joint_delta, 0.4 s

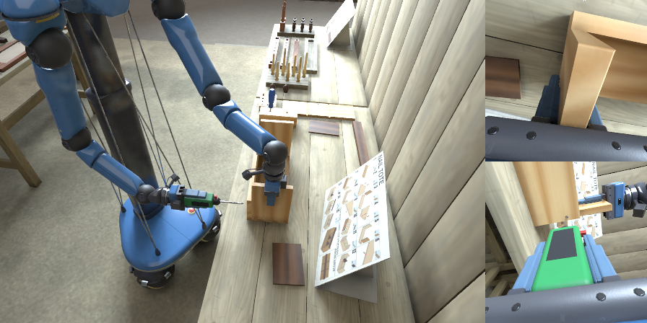R joints -14 -18 81 143 -33 -58, 450 -51 85, 84 54 0, 0 0 100, 46. L joints -13 44 47 0 -91 46, 659 79 127, 0 0 -100, -54 84 0, 20. Torso joints 716. Base. Camera 1032 -524 993, -46 55 -69, 77 64 -1

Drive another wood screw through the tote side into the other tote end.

R512488508488489509490 L500500498500502498480 B500500500
